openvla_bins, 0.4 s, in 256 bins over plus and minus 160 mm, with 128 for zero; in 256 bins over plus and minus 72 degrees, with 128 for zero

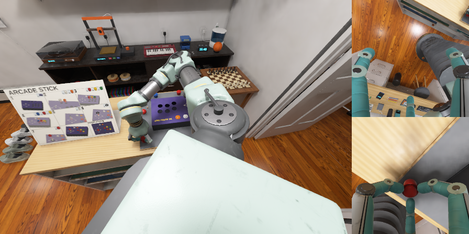R -173 115 629, -1 61 79, 93 -29 24, 29, tips 0 -22 133, 20 11 132, -19 11 133. L -431 147 51, 0 62 79, 46 -70 55, 142, tips 0 82 147, 71 -41 147, -71 -41 147. Base. Head -62 52. Camera 605, 0 -62 -79

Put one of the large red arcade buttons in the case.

128 128 128 128 128 128 29 128 131 128 124 126 128 133 126 128 128 128 128 128 128 128 255 128 128 128 128 128 128 128 128 128 128 128 128 128 128
